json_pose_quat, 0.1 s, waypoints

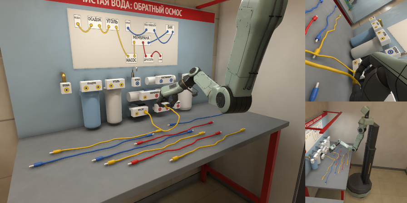R 586 -221 107, 42 -19 -89, 67 72 17, 1, tips 21 41 128, 27 68 131, 8 54 76, -13 52 68. Base. Camera -41 609 396, 64 -73 -24, -76 -65 -1
{"arm": {"position": [0.586, -0.221, 0.107], "rotation": [0.239, 0.372, 0.897, -0.006], "gripper": 0.001, "thumb": [0.021, 0.041, 0.128], "index": [0.027, 0.068, 0.131], "middle": [0.008, 0.054, 0.076], "ring": [-0.013, 0.052, 0.068]}, "base": [0.000, 0.000, 0.000]}

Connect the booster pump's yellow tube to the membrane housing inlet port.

{"arm": {"position": [0.598, -0.195, 0.126], "rotation": [0.258, 0.307, 0.916, 0.029], "gripper": 0.000, "thumb": [0.024, 0.053, 0.122], "index": [0.027, 0.056, 0.124], "middle": [0.008, 0.053, 0.076], "ring": [-0.013, 0.051, 0.068]}}
